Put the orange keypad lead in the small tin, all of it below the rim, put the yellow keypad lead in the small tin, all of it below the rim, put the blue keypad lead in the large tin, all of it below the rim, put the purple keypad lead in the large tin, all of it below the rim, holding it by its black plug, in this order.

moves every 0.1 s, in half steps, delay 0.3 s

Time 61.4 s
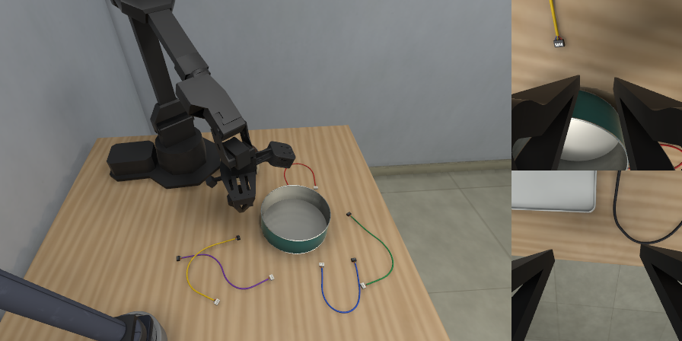C545 R561595182498600500486500599066 L490629348504600504478497598025

hold
hold
hold
L504498493
L504504497498498499500
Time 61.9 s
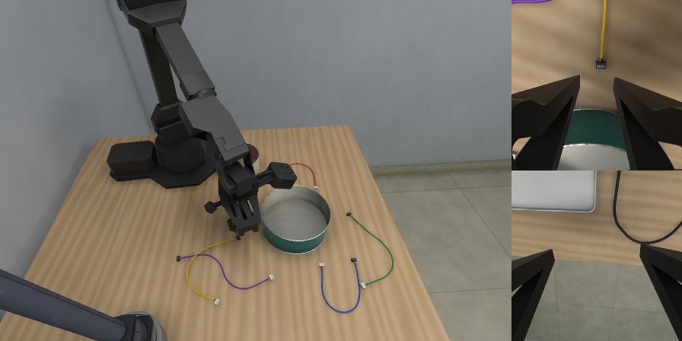C545 R561595182498600500486500599066 L489632340501600504470496595025

L503518499
L498528504497496501500
L497536505
L497536505497494501500
L498530504
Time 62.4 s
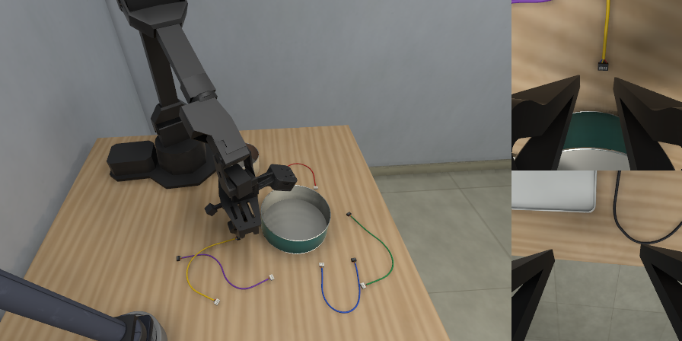C545 R561595182498600500486500599066 L489634340501600504470496595025

L501524503
L502516501
hold
L503504499
hold
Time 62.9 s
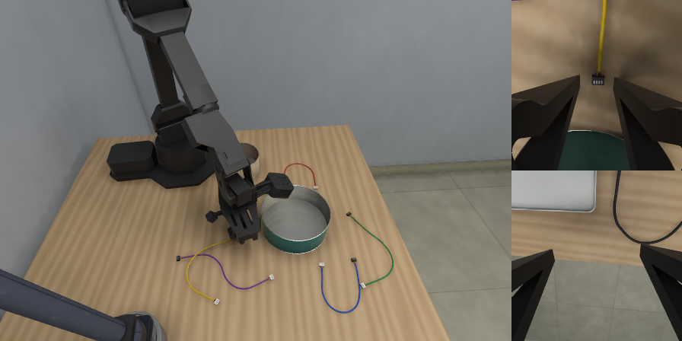C545 R561595182498600500486500599066 L488640341500600504469497595025

hold
L504498500498498499474
hold
hold
hold
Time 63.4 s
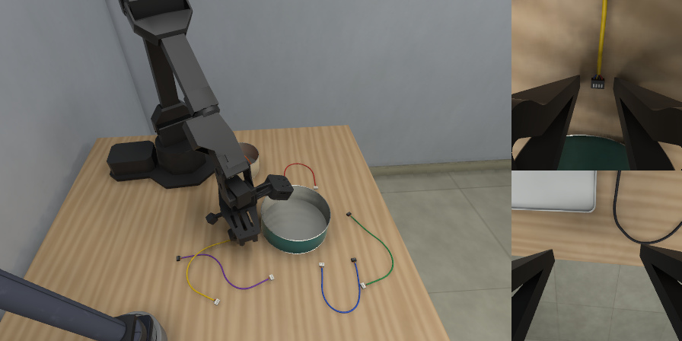C545 R561595182498600500486500599066 L488641341500600504469497595023

hold
hold
hold
hold
L506490494
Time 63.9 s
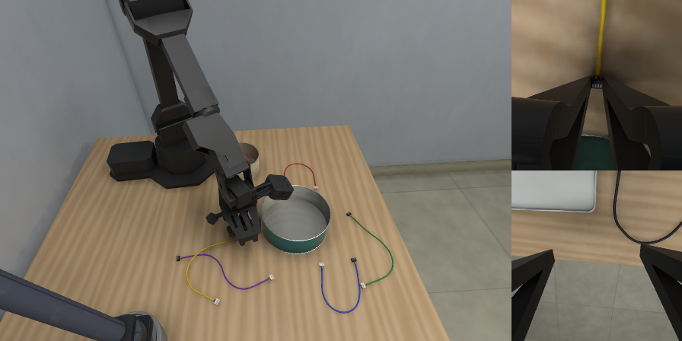C545 R561595182498600500486500599066 L488641341500600503468497595008

L508480489496498498500
L510462482495500497500
L510440474491500495500
L508414468
L507392467492500493500
L505372466494498494500
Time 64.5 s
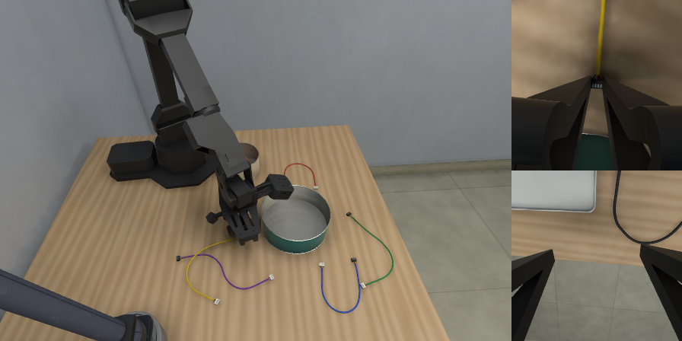C545 R561595182498600500486500599066 L488639340500600504468496595008

L505360471497496494500
L503356486498492492500
L502362505500486491500
L498376533503478490500
L497390560508472490500
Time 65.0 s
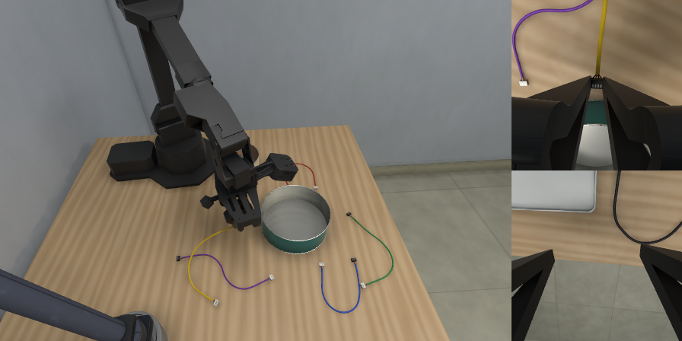C545 R561595182498600500486500599066 L489619337501600504466497594008

L493404587510466490500
L491412609511462488500
L491416625513458484500
L486420634515458485500
L482424636516458484500
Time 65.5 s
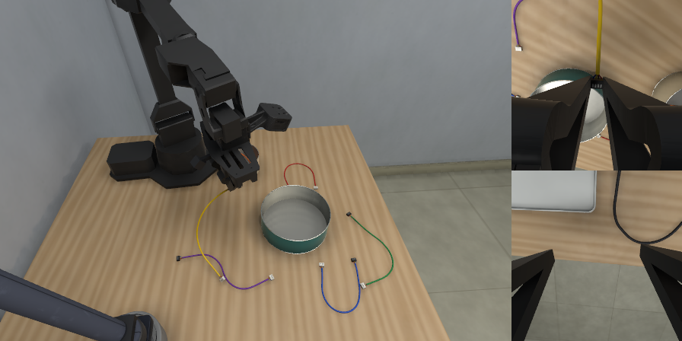C545 R561595182498600500486500599066 L487600348505599512450492586008

L480426637514458483500
L480432637514456483500
L480438637514458483500
L482448641515458481500
L483458639515460481500
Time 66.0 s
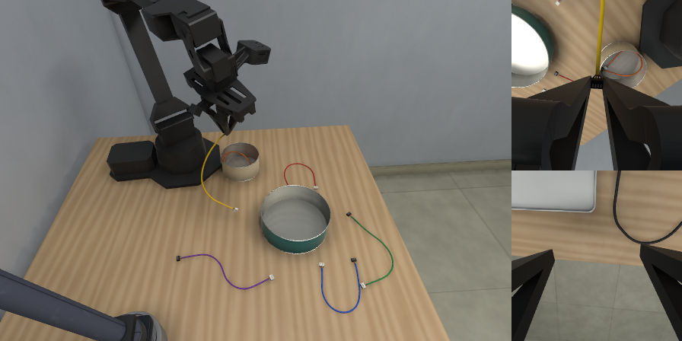C545 R561595182498600500486500599066 L484586374509596525427490568008

L485472635513460480500
L486482629512464482500
L485490610511470483500
L485492590510476485500
L489496562507482488500
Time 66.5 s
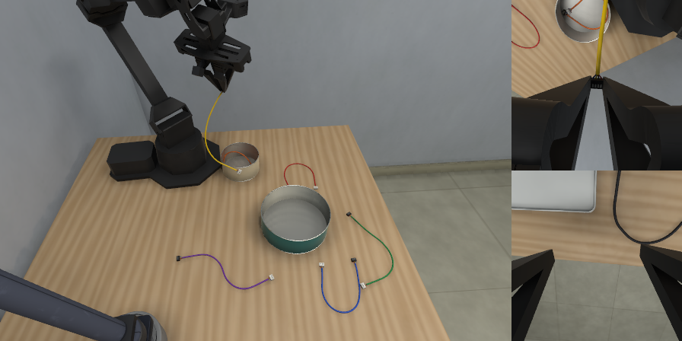C545 R561595182498600500486500599066 L481579400512592536411494545008

L492496544505488491500
hold
hold
L501498507
hold
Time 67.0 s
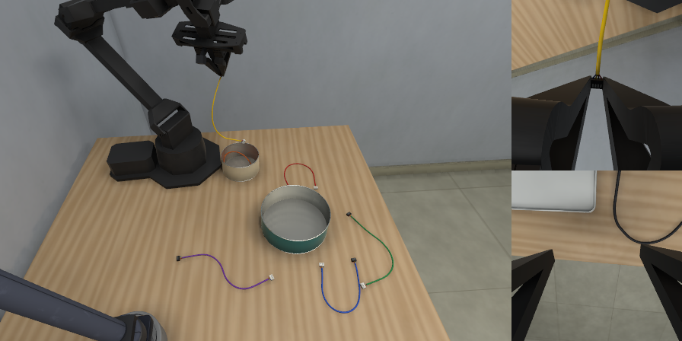C545 R561595182498600500486500599066 L479579413514590542406498534008

hold
hold
hold
hold
hold
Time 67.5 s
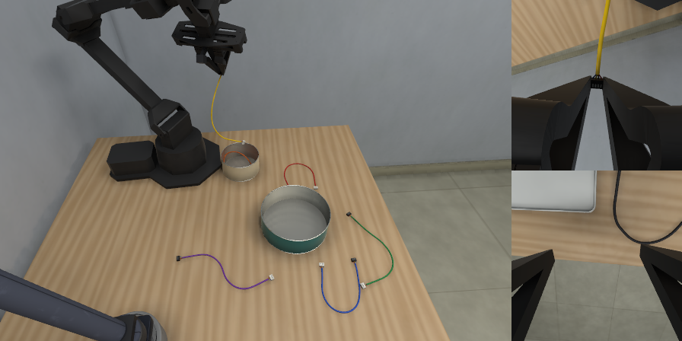C545 R561595182498600500486500599066 L479579413514590542406499534008

hold
hold
hold
hold
hold
